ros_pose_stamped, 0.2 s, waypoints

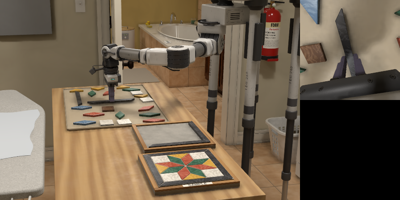R 709 -109 29, 0 0 -100, -21 -98 0, 20. Base. Camera 1436 1832 655, -41 -86 -29, -90 43 0
pose: {position: {x: 0.7093, y: -0.1091, z: 0.0289}, orientation: {x: 0.994, y: -0.107, z: 0.000, w: 0.002}}
gripper: {position: 0.0204}
base: {forward: 0.0000, left: 0.0000, turn_left: 0.000}

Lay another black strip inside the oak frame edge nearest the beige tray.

pose: {position: {x: 0.7060, y: -0.0884, z: 0.0515}, orientation: {x: 0.994, y: -0.107, z: 0.000, w: 0.002}}
gripper: {position: 0.0143}
